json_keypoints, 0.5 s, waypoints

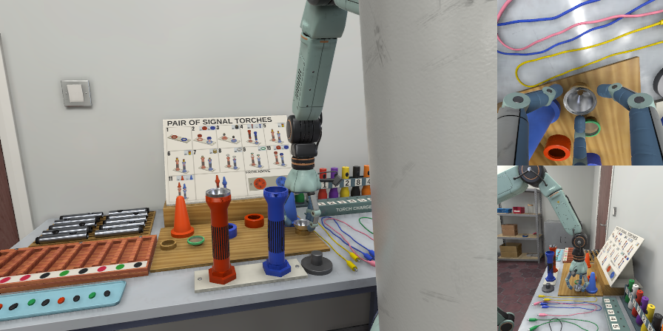R 488 -162 41, 0 0 -100, -45 89 0, 57, tips 0 -37 147, 31 18 146, -32 18 146. Base. Camera -134 303 351, 88 -43 -19, -45 -89 -3
{"arm": {"points": [487.9, -161.3, 161.2, 505.3, -196.3, 41.4, 470.6, -127.3, 41.1], "thumb": [0.0, -36.9, 146.6], "index": [31.4, 18.0, 146.3], "middle": [-32.0, 18.0, 146.2]}, "base": [0.0, 0.0, 0.000]}

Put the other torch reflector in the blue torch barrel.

{"arm": {"points": [487.9, -161.3, 160.2, 503.0, -191.6, 40.4, 472.9, -131.9, 40.1], "thumb": [0.0, -29.9, 146.7], "index": [26.3, 15.4, 146.3], "middle": [-26.9, 15.4, 146.2]}, "base": [0.1, 0.0, 0.000]}
